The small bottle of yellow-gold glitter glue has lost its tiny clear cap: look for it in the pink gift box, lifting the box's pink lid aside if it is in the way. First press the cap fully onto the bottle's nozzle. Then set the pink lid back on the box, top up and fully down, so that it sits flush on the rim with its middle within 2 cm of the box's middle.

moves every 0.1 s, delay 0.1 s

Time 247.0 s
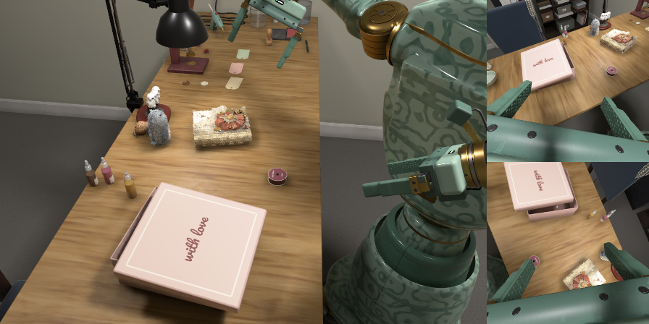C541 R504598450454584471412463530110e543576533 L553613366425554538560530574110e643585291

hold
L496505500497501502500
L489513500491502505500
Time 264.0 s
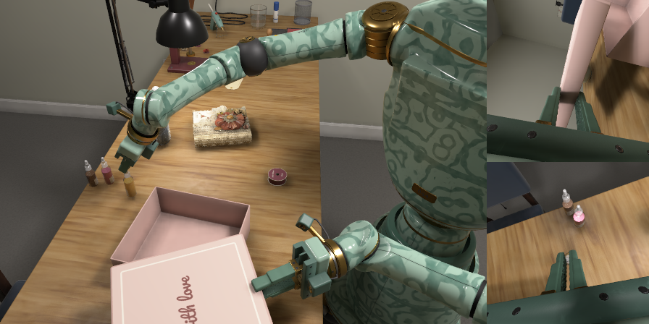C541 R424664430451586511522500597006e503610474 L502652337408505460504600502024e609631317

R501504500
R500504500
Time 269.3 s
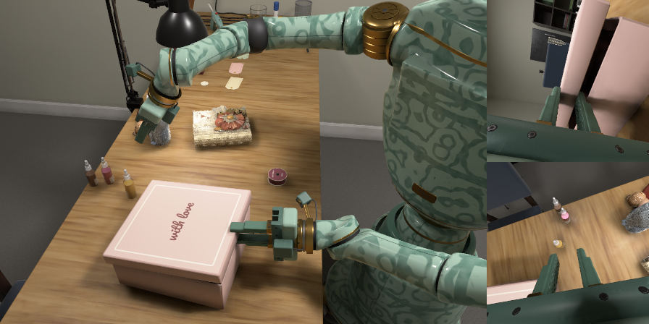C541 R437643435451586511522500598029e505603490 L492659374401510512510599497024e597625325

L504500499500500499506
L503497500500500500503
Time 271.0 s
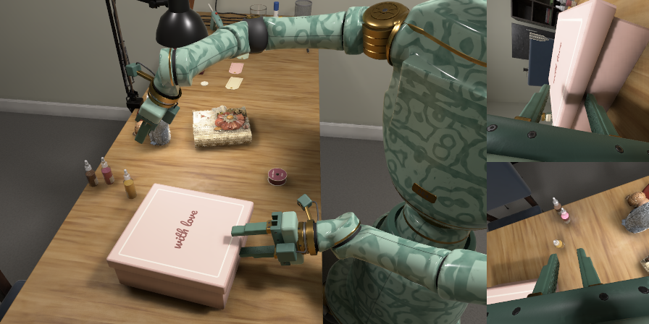C541 R438643435451586511522500598029e505603490 L494665374404524511524597493056e595622323

L516496496
L521491495500500498500e507486484
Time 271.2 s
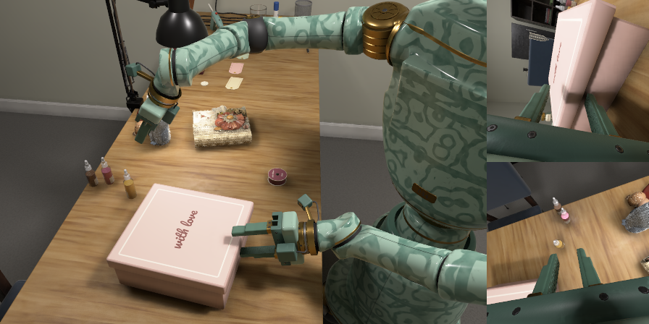C541 R437644435451586511522500598029e505603490 L496665373404525511524597493056e597621321

L523485494500500496500e503473482
L524480494499500495500e504468481
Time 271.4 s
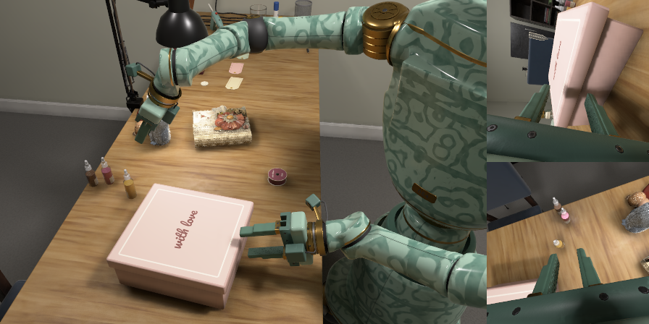C541 R438643435451586511522500598029e505603490 L500663372404527511526596493056e598616317

L524478494499500495500
L520481494499500496500
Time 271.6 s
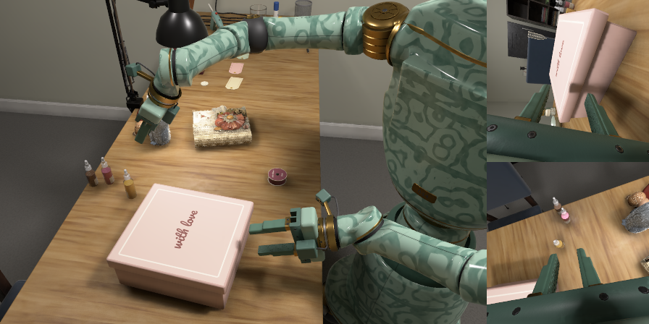C541 R437643435451586511522500598029e505603490 L506658371405530511530595492056e600610313

L515485496500500497500
L508491498500500498500
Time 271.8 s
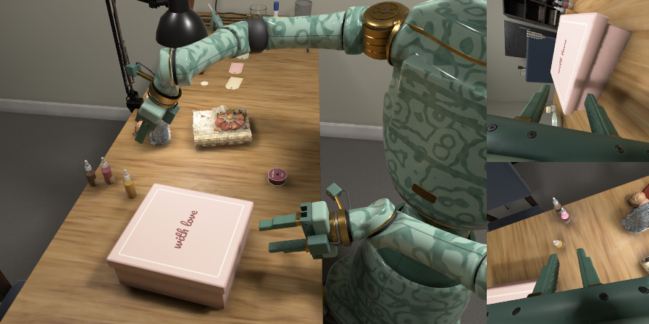C541 R438643435451586511522500598029e505603490 L509655370406533511532594492056e601607312

hold
hold
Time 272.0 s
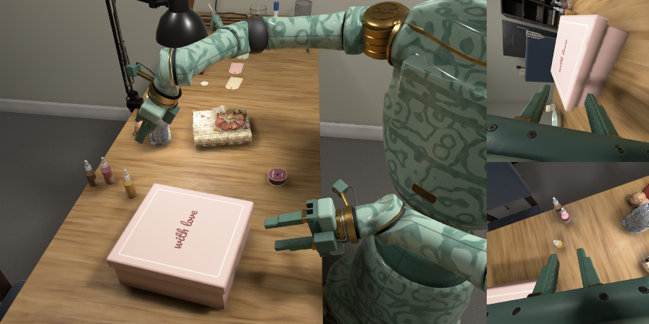C541 R438643435451586511522500598029e505603490 L511653369407534511533594492056e601605310

hold
hold
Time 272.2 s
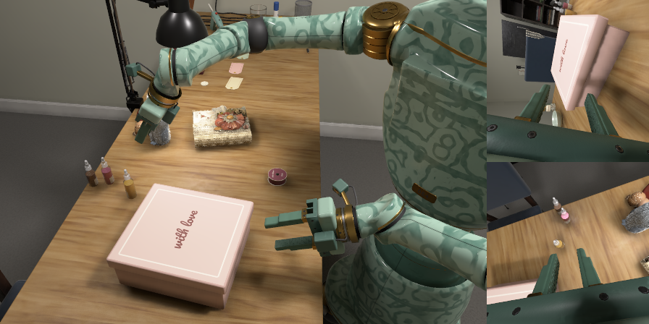C541 R437643435451586511522500598029e505603490 L511653369407534511533594492056e601605310

hold
hold
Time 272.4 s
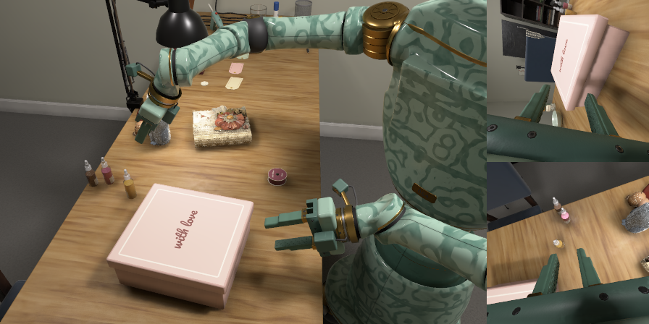C541 R438643435451586511522500598029e505603490 L511653369407534511533594492056e601605310

hold
hold
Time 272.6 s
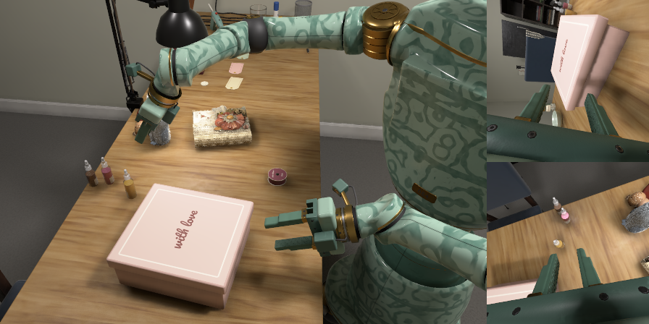C541 R437643435451586511522500598029e505603490 L511653369407534511533594492056e601605310

hold
hold
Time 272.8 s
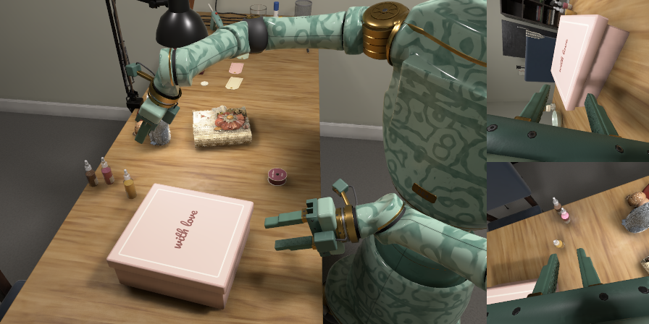C541 R437643435451586511522500598029e505603490 L511653369407534511533594492056e601605310

done
